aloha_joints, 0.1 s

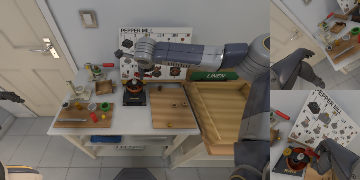R joints 18 105 -96 88 68 -80 86, 556 -37 181, 0 1 -100, 98 -20 0, 3, tips 17 33 106, 18 58 108, 6 45 63, -10 43 56, -22 42 51. L joints -80 -59 137 108 74 -103 -11, 328 479 197, 0 0 -100, -100 0 0, 96, tips 15 12 123, 21 -106 124, 4 -106 125, -13 -107 122, -28 -104 102. Torso joints 560. Base. Head 0 49. Camera 112 2 579, 66 0 -75, 0 -100 0
[-1.405, -1.027, 2.386, 1.890, 1.289, -1.798, -0.200, 1.00, 0.015, 0.012, 0.123, 0.021, -0.106, 0.124, 0.004, -0.106, 0.125, -0.013, -0.107, 0.122, -0.028, -0.104, 0.102, 0.311, 1.835, -1.673, 1.540, 1.189, -1.389, 1.501, 0.03, 0.017, 0.033, 0.106, 0.018, 0.058, 0.108, 0.006, 0.045, 0.063, -0.010, 0.043, 0.056, -0.022, 0.042, 0.051, 0.560, 0.000, 0.000, 0.000, 0.002, 0.850]

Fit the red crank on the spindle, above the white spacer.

[-1.405, -1.027, 2.387, 1.890, 1.289, -1.798, -0.200, 1.00, 0.015, 0.012, 0.123, 0.021, -0.106, 0.124, 0.004, -0.106, 0.125, -0.013, -0.107, 0.122, -0.028, -0.104, 0.102, 0.314, 1.837, -1.671, 1.545, 1.190, -1.391, 1.504, 0.00, 0.018, 0.039, 0.103, 0.020, 0.050, 0.103, 0.006, 0.044, 0.063, -0.010, 0.044, 0.056, -0.021, 0.041, 0.051, 0.560, 0.000, 0.000, 0.000, 0.005, 0.849]
